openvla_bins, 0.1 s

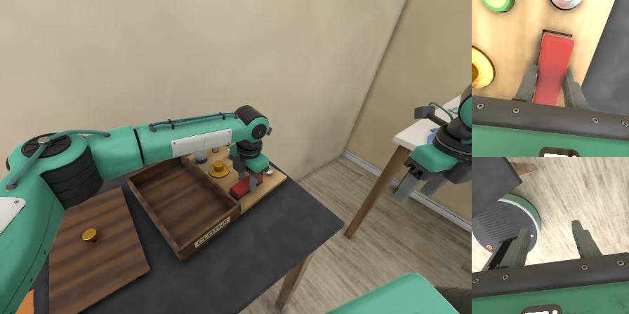R 382 76 453, -1 76 66, 97 -14 18, 60. L 35 78 648, 1 76 65, 67 48 -57, 35. Base. Head -20 40. Camera 525, 0 -76 -65

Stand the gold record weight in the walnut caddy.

128 128 128 128 128 128 139 128 128 128 128 128 128 71 128 128 128 128 128
